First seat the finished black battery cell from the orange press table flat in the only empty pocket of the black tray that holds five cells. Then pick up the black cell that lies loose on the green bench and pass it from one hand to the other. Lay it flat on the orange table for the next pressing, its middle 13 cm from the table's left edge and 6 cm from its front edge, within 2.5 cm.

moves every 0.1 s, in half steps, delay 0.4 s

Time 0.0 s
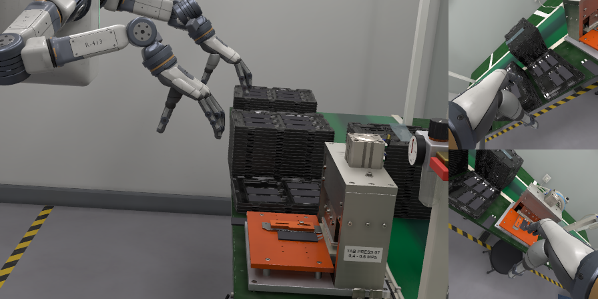C516 R488589591500600500600500499096t515488623i521606624m504606625r487607622l472604602e400556576 L506588686499600500400499500096t515512623i521394624m504394625r487393622l472396602e475548753

hold
Rm500498500
Ri498500500m500481499r500489501l500498501
Ri496500500m500456485r500458494l502476507
Ri495500500m502444462r502436467l506446496
Rm502458456r503448447l507438468
Ri498500500m502481468r502475456l504461454
Rl502488462
Rm500499493l500500484
Rm500500495r500501495l501500495
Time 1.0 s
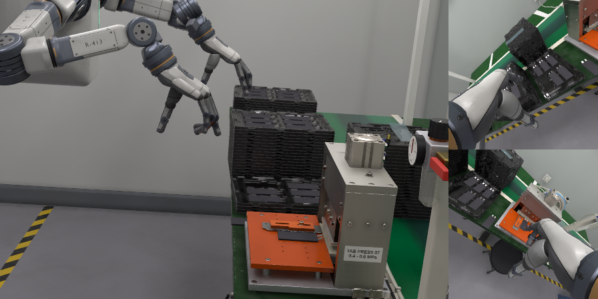C516 R488589591500600500600500499076t515488623i517605624m505553600r488551604l476564606e400556576 L506588686499600500400499500096t515512623i521394624m504394625r487393622l472396602e475548753

Rr500500498
Rr500500498 Li501500500r500511501l500502501
Rr500500498l500501499 Li502500500m501500500r500542494l502524507
Rr500500498 Lm502500500r502564467l506554496
Rr500501499 Li502500500r503552448l507562468
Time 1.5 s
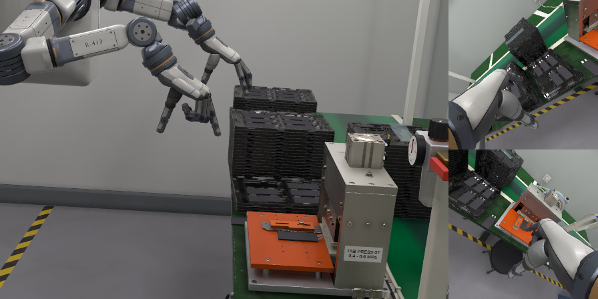C516 R488589591500600500600500499072t515488623i516605624m506544575r490540568l479538561e400556576 L506588686499600500400499500096t515512623i521394624m504394625r487393622l472396602e475548753

Rr500501499 Lr502524453l504539454
Ll502512462
hold
Rt500501500i500499500 Lt500499500i500501500m500501500r500500497
R513496494500502500500t500504501i500496501 L497502492499504496500t500488501i500515501m500512500l500500498
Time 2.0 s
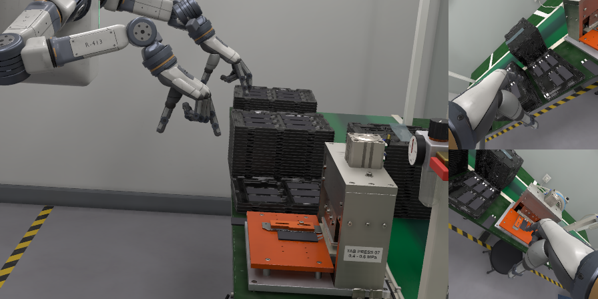C516 R488589591500600500600500499072t515488623i516605624m506544574r490540566l479539560e400556576 L506588686499600500400499500096t515512623i524395624m506394625r490460575l478462577e475548753

R533488485500504500500t500508502i500492502m500500497r500500497l500500498 L495504478497508492500i500515501
R557478475500506500500t500501500i500499500m501500500r501500500l501500500 L492506463496514489500t500485501i500513500m500512500
R573472467500510500500t500501500i499500500m500500501r500500501 L490508451494520483500t500487500i500511500m500512500
R586468461499512498500l500500501 L487510443495524478500t500487500i500512500m500512500
R587466457497512499500t500501500i500499500 L489510441495524478500t500487500i500512500m500512500
